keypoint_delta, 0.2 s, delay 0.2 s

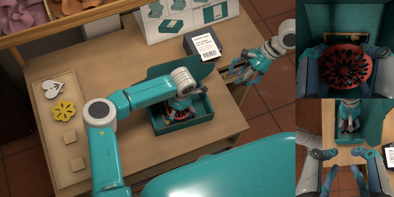R 272 975 566, -54 82 -18, 36 42 83, 40, tips 0 -27 124, 26 0 123, 0 27 123, -26 0 123. L 83 1144 530, -1 100 1, 88 1 -47, 72, tips 0 47 123, 38 0 122, 0 -38 122, -38 0 122. Base. Camera 1168, -2 89 45, 100 2 0

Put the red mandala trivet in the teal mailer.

R500500500498498496502502503t500500500i501500500m500500500r500500500 L500503499489499508512500495t500496500i495500500m500505500r505500500
